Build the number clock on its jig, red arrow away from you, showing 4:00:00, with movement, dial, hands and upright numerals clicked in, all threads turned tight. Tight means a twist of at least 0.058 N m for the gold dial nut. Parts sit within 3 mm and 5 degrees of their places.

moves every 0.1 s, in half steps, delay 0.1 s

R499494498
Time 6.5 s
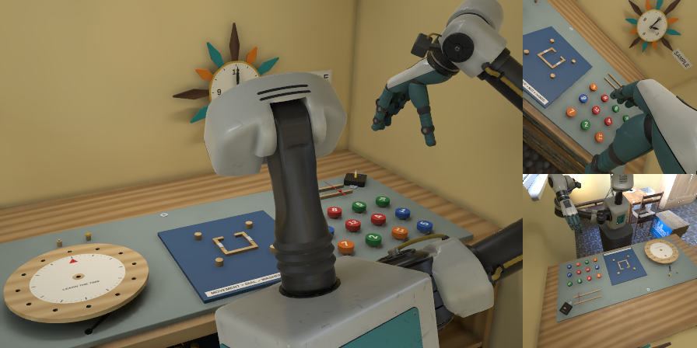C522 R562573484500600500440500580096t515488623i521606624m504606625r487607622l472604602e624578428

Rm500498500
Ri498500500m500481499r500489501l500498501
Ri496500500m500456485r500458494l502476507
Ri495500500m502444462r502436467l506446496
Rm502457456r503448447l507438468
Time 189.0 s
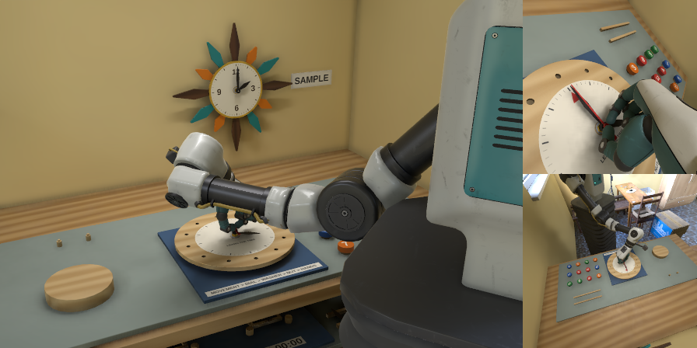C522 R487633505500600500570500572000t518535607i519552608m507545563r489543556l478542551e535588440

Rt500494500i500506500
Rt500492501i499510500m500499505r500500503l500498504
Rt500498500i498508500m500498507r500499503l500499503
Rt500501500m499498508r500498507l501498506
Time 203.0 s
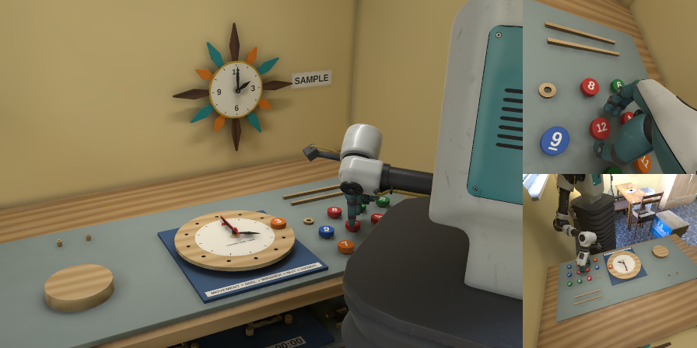C522 R550634526500600500524500597045t515517624i523576626m507577625r490540566l478539559e614592459

R501530498t500512500i500488500m500489500
R501526496m500489500
Rt500504499i500498499m499499500
Rt501507498i500498498m499500499r500501498l501501498
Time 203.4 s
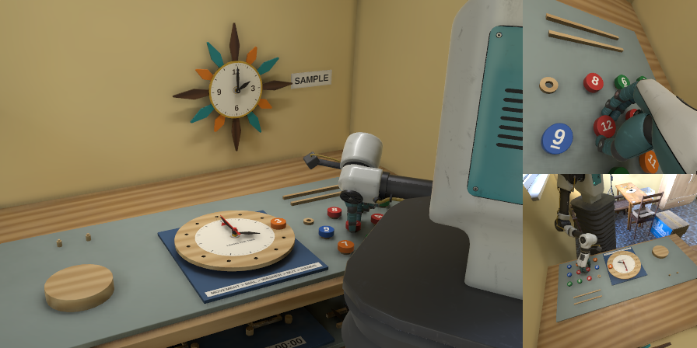C522 R551638526500600500524500597028t515525625i524568626m507568625r490540566l478539559e613594457

R498498499t501511497i499496498m499498498r500500497
R498498499t501510498l501501497
Ri499494499m500496499r500500497
R499492498i499493499r500500497l501500498
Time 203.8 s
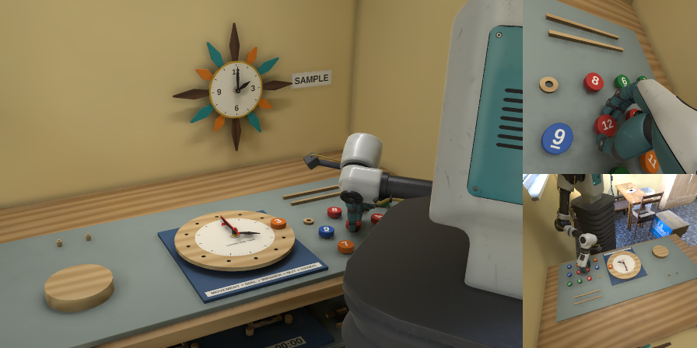C522 R551639526500600500524500597027t515527624i524569625m506569624r490540563l479540557e613594457

R499482498m500496499l500500498
R494454498r500500497l500500498
R485434500
R454434502r500501497l500501498
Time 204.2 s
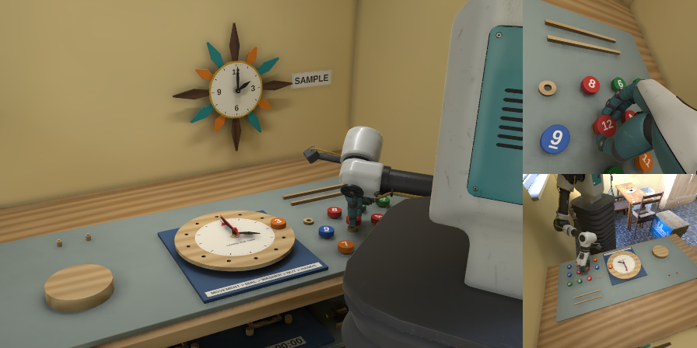C522 R550633525500600500525500597027t515526624i523568625m506569624r490540560l479540554e614593459

R418454502
R392478501
R384492500r500501498l500501498
R383498502
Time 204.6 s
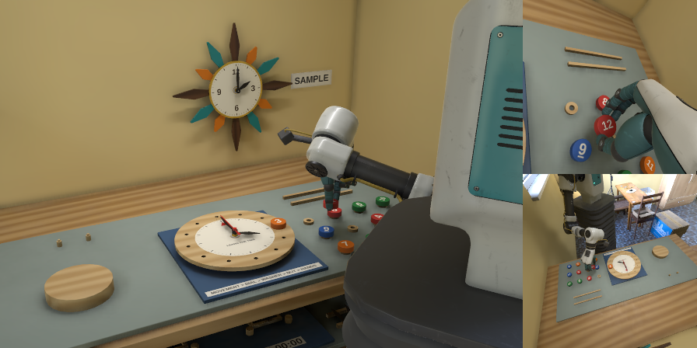C522 R535626526500600500525500597027t515526624i523568625m506569624r490541558l478541553e596598458

R383496502
R385496503t500510498r500501499
R385496501
R385496501
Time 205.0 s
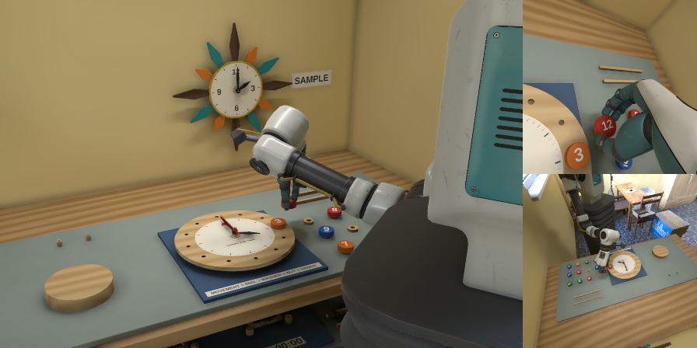C522 R512626527500600500525500597027t515526624i523568625m506569624r490542556l478542551e568599453

R385496501
R385496501
R389496502
R398498500
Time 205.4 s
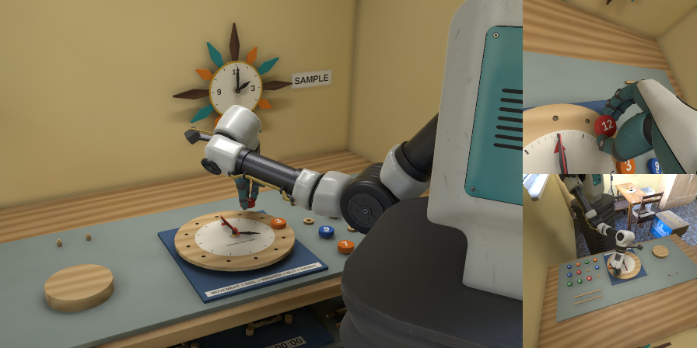C522 R489626528500600500524500597027t514526624i523568625m506569624r490542556l478542551e546591452

R415498499
R451498498
hold
R502498499
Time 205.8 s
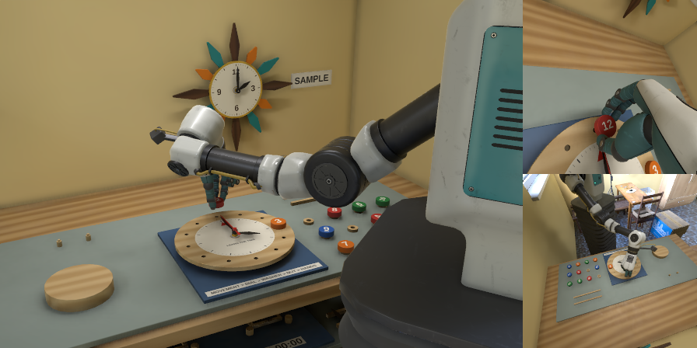C522 R474626528500600500524500597027t514526624i523568625m506569624r490542556l478542551e531580453

hold
hold
hold
hold
R501496496
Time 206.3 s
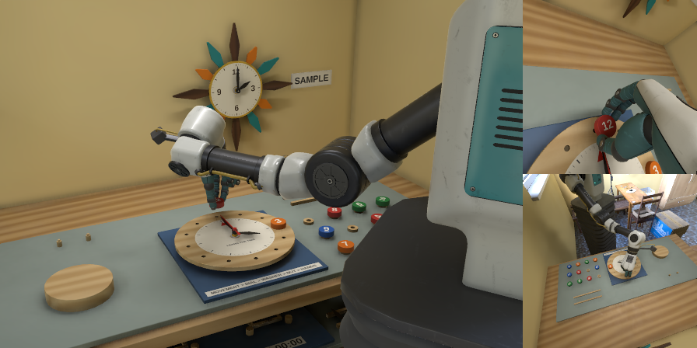C522 R474626528500600500524500597027t514526624i523568625m506569624r490542556l478542551e532580453

R503496497
hold
hold
hold
R501502496500504500500
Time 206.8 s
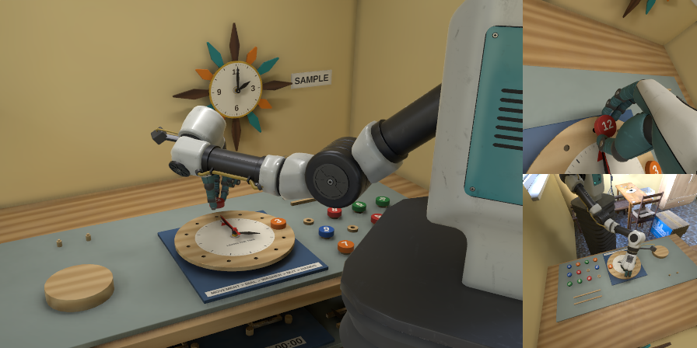C522 R474626528500600500524500597027t514526624i523568625m506569624r490542556l478542551e532580453

R499506496500510500500
R499510496500512500500
R499510498500512500500t502510498r499501500
R499514498
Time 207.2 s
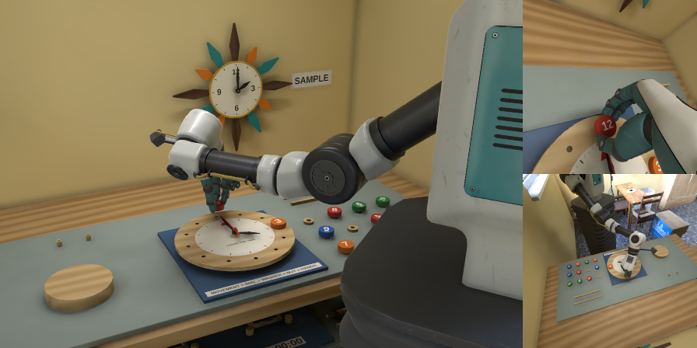C522 R474628528500600500530500595027t514526624i523568625m506569624r490542556l478542551e530579454

R499514498
R501510496
R501504496
R501504496
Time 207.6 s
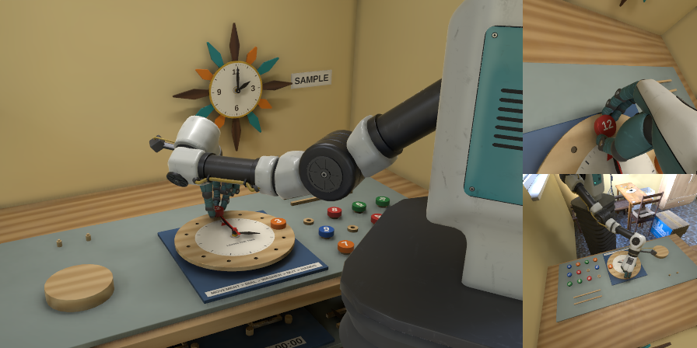C522 R474631528500600500532500595027t515526624i523568625m506569624r489543556l478542551e529577454

R501504498
R501502498
hold
hold
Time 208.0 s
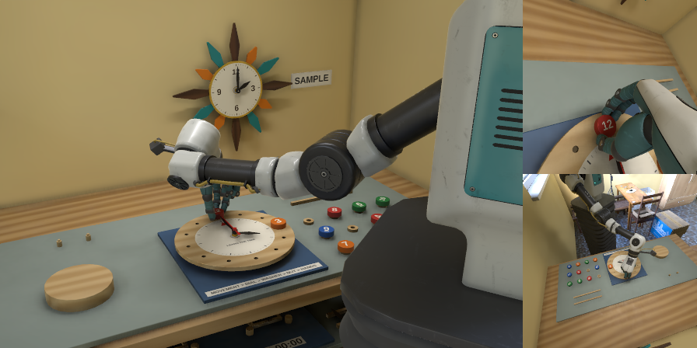C522 R474632528500600500532500595027t515526624i523568625m506569624r489543556l478542551e529577454

Rt501507498i499495499m501497499
Rt500502500i500498500m500499500
Rt500499500i500501500m500501500
Rt500497500i500503500m499503500
Rt500497500i500504500m500504500
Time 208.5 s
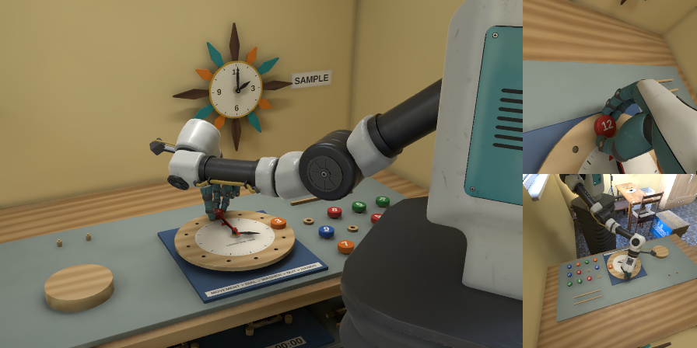C522 R474632528500600500532500595030t515525624i524569626m506570625r489543556l478542551e529577454

Rt500497500
Rt500497500m500501500r500499502l500499501
Ri500501500r500500504l500500503
Rr500499504l500499503
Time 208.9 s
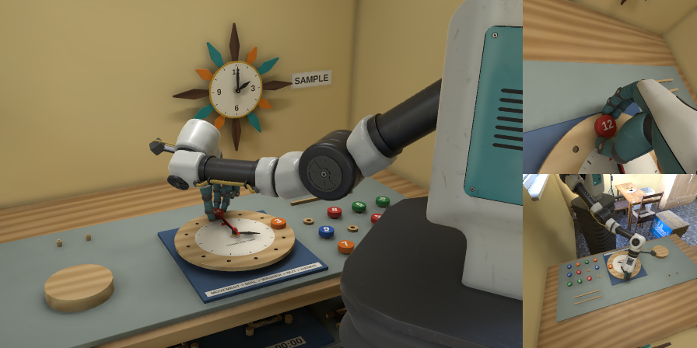C522 R474632528500600500532500595036t514522624i524573626m506573625r490542557l478541552e529577454

R501492498m501500501r500498506l501498506
R501486498
R501478496r500500503l501500503
R503474497r500500502l501500502
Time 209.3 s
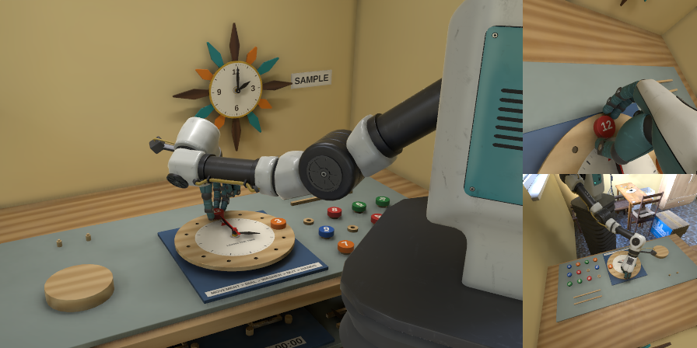C522 R474631528500600500532500595037t514521624i524573626m507573626r490540563l478539558e529577454

R503480497r500500502
hold
Rl500500501
Rr500500501
hold
R497496489
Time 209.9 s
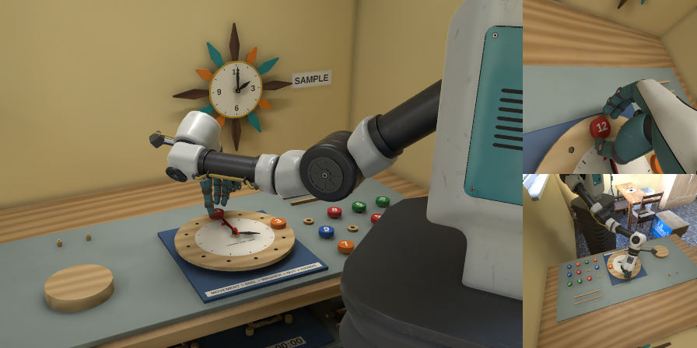C522 R474629528500600500532500595037t514521624i524573626m507573626r490541566l479539559e530578454

R494496471
R490498462
R493498467
R495500480
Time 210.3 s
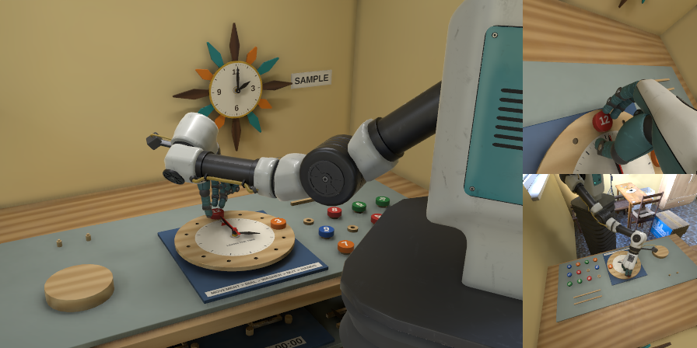C522 R473629524500600500532500595037t514521624i524573626m507573626r490541566l478539560e529579451

R498504491
R501510496
R501514498
R501520496499500502500m500501500
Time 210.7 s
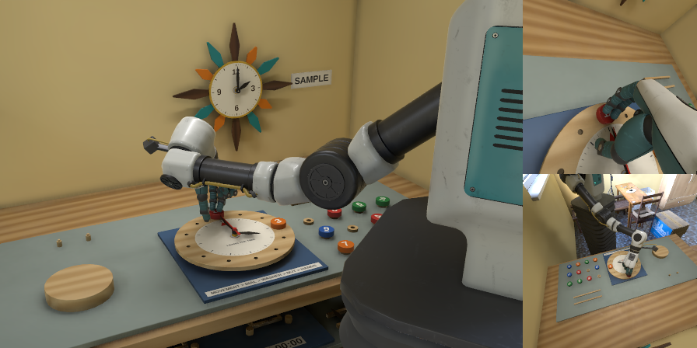C522 R472630522500600500532500595037t514521624i523573625m507572625r490541566l478539560e529579450

R501526496m500502500
R501526496i501502500m500503501
R501526496496500499500
R500512494i501503501m500504502
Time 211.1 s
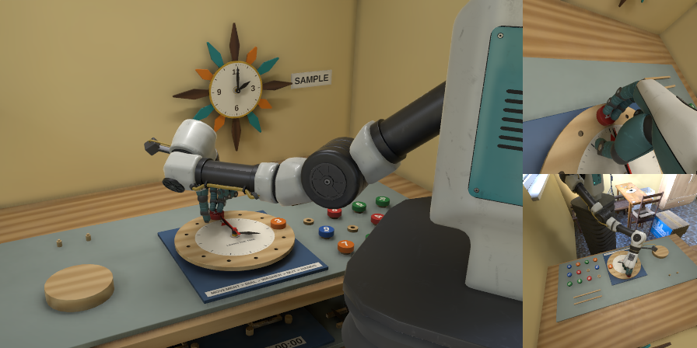C522 R472630523499600502533498595035t514521624i523571625m506571624r490541566l478539560e529579450

R500488494i501504501m500505502
R500478494m500505502
R501478498i501502501
Ri500499500m500499500
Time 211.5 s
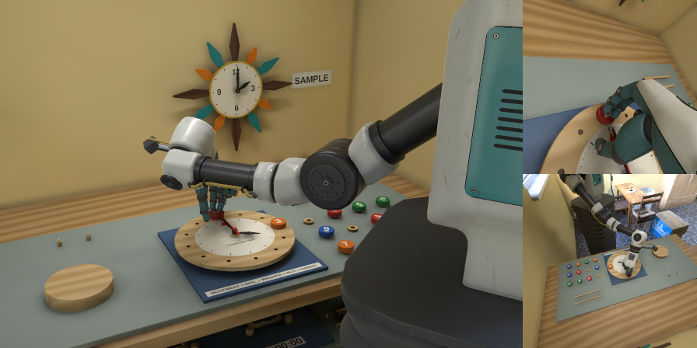C522 R472629522500600500533500595039t514521624i524574625m506575626r490541566l478539560e529580450

hold
Rm500498499
hold
hold
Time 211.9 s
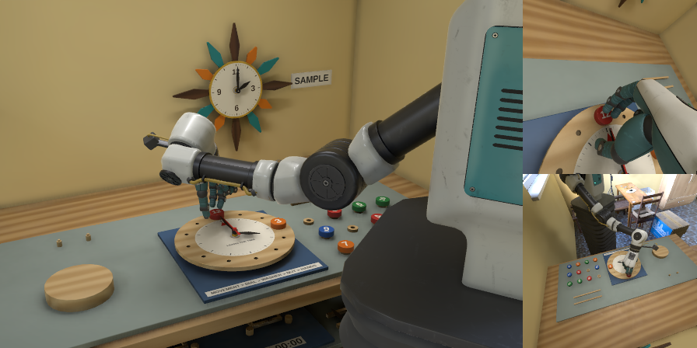C522 R472627522499600500533500595038t514521624i524574625m506574626r490541566l478539560e529580450

R528494497500486500500t501496500i500503500m500503500
R555492495500472500500
R586494491500458500500
R596492492500452500500
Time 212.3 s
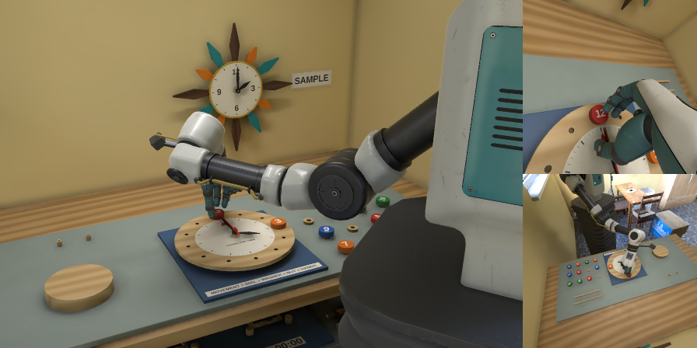C522 R477627522500600500524500597043t515518624i524576625m506576625r490541566l478539560e535585448

R605496490500448500500
R604496492502446501500
R606496493502444501500
R608496491500444500500
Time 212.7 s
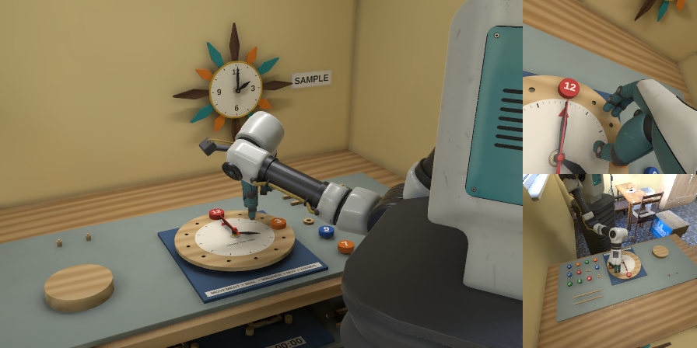C522 R497627521499600500490500599045t515517624i524577625m506577625r490541566l478539560e560599447

R607494491500444500500
R604494492500446500500
R596496492500450500500
R583502492500456500500
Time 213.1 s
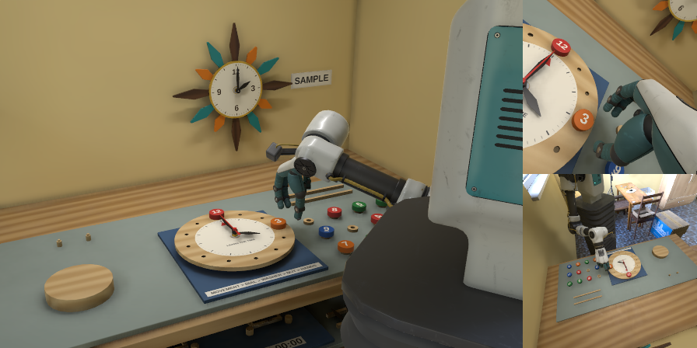C522 R518627519499600501453499588045t515517624i524577625m506577625r490541566l478539560e595599455

R573506493500462500500
R556518493498470501500
R533538495498480501500
R513540497
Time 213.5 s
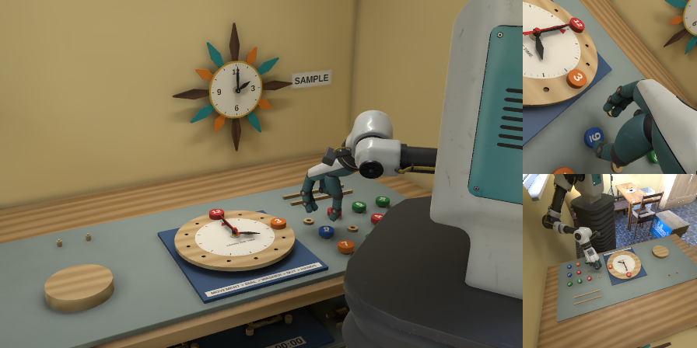C522 R533629518499600501431499572045t515517624i524577625m506577625r490541566l478539560e625579470

R502524499
R498504499501500498500
R498498499
hold
